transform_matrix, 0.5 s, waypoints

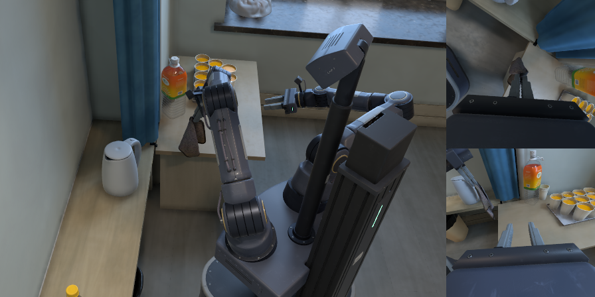R 464 -390 197, 76 53 -38, 57 -82 0, 33. L 562 -84 219, 32 12 -94, 89 -38 25, 3. Camera -473 954 1403, 48 -56 -67, -71 -70 9
right matrix: 0.306 0.573 0.760 0.464 0.217 -0.820 0.530 -0.390 0.927 0.003 -0.376 0.197; gripper: 0.033
left matrix: 0.322 0.891 0.319 0.562 0.918 -0.376 0.123 -0.084 0.230 0.253 -0.940 0.219; gripper: 0.003

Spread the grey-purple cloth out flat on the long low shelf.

right matrix: 0.183 0.584 0.791 0.455 0.131 -0.812 0.569 -0.325 0.974 -0.001 -0.225 0.206
left matrix: 0.003 0.928 0.372 0.542 0.999 -0.022 0.049 -0.028 0.054 0.371 -0.927 0.307; gripper: 0.000
